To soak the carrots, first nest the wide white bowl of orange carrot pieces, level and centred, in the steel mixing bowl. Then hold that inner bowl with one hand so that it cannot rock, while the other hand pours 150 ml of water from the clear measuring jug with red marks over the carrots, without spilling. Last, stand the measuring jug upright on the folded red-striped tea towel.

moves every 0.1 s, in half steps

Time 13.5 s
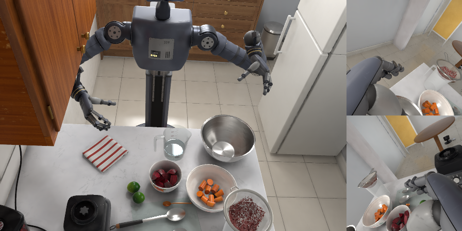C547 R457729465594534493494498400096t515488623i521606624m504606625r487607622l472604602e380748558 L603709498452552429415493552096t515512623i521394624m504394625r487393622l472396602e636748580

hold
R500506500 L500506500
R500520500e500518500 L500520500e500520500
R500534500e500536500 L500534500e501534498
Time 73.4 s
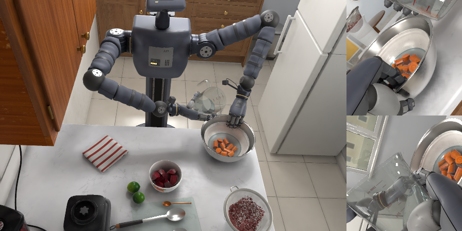C547 R558750509573490568567534434096t514492623i520621613m503612623r487611618l472611598e435720505 L596785509493598483537518591014t515468625i521440626m504439625r488440622l473444610e633683587

R420496495467500485500 Lt500503500i500496500m500496500r500496500l500496500
R420496495467500485500 Lt500505500i500493500m500494500r500493500l500495500
R414496488467504485500 Lt500514500i500486500m500488500r500488500l500481500
R407498480469508486500 L500498500t500515500i500484500m500485500r500484500l501473498
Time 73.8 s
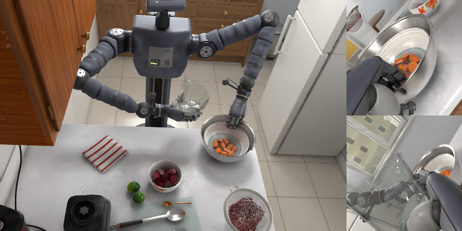C547 R539750506574499567567509426096t514491623i520621613m503612623r487611618l472611598e417725510 L596785509493598484536518591032t515477625i521429626m504430625r488430622l472431610e633683586

R404500469474514489500 L498486499l500479499
R406500461479518494500 L498472499l500491499
R410502456482522495500 L499452502l499500500
R413502451486526497500 L502436505
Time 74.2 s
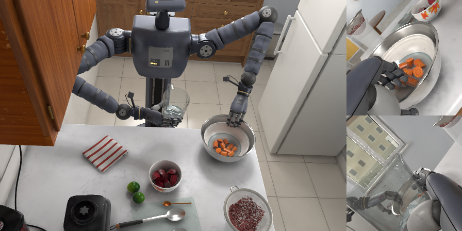C547 R519751497584506554555493417096t514491623i520621613m503611623r487611618l472611598e399728521 L596777509493598484537518591050t515485624i521420626m504421625r488420622l472417609e631680591

R414502449487528498500 L503424511495500502500
R415502452487526498500 L506418519489500503500l500501500e489516605
R423502456488524496500t502523504i500494503m501486502 L512426529486500506500e489536614
R431502463490522497500 L515440537482500509500
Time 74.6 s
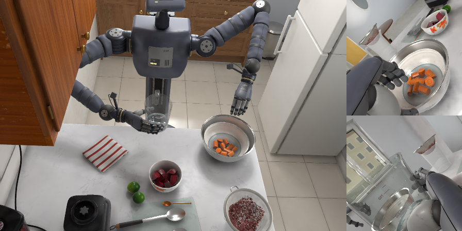C547 R501752485593508536537484408096t514491623i520621613m503611623r487611618l472611598e387731532 L598760514490596475535527590050t515486624i521420626m504421625r488420622l472418609e628683613

R432508465492524498500 L517446538480500508500
R422514467492528498500 L516444539478500509500
R411520472494534499500 L513452536480500508500
R406526481496536500500 L505474521488500505500
